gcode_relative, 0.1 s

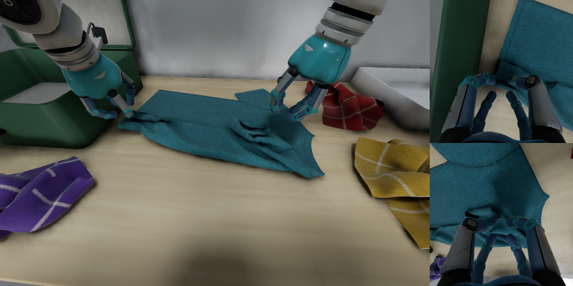R 408 -195 880, 11 18 -98, -98 -14 -14, 30, tips 0 -22 123, 21 0 123, 0 21 123, -21 0 123. L 493 159 862, 38 0 -93, 62 -74 25, 30, tips 0 22 123, 22 0 123, 0 -22 123, -21 0 123. Base. Head -8 45. Camera 157 -12 1054, 70 -10 -71, -14 -99 0

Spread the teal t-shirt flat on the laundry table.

T1 G91 G1 X-0.1 Y-0.5 Z-0.6 A0.3 B-0.6 C0.8 S31.6
T2 G91 G1 X-0.4 Y0.2 Z-0.1 A0.1 B-0.9 C0.5 S29.9
